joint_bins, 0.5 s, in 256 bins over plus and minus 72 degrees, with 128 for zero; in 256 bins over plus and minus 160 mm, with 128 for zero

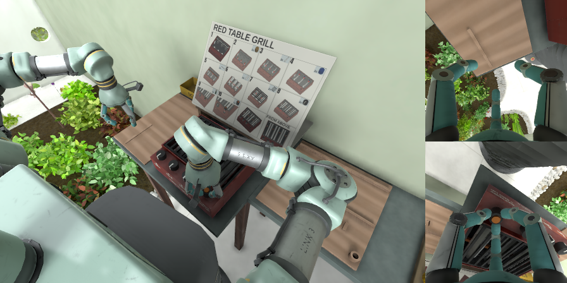R joints 74 11 -78 124 -149 135 157, 332 3 106, 0 0 -100, 14 99 0, 21, tips 0 -18 146, 16 9 146, -17 9 145. L joints 117 72 -121 111 -115 99 -90, 412 420 140, 0 0 -100, -11 -99 0, 74, tips 0 45 147, 39 -22 146, -39 -23 146. Torso joints 399. Base. Camera 117 -200 676, 51 39 -77, 54 -84 -7

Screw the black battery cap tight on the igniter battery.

129 128 127 128 129 127 124 47 128 114 133 144 136 136 113 137 136 128 128 128 128 128 128 128 133 128 128 128 128 128 128 128 128 128 128 128 128 128
